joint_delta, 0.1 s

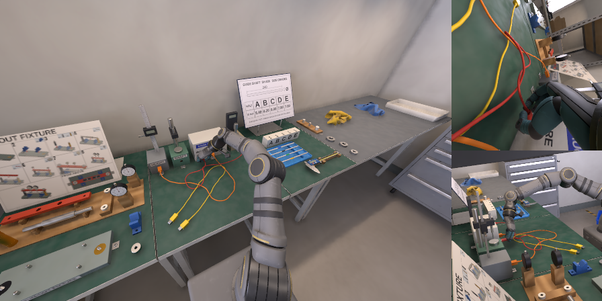R joints 39 55 44 64 8 57 -116, 626 -24 27, 42 0 -91, -1 100 0, 0, tips 15 29 91, 16 46 92, 5 36 62. Torso joints 430. Base. Camera 18 122 594, 71 -33 -63, -42 -91 0

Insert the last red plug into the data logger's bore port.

R478522492452493519507500t500502499i500499499m500500500 B500500500
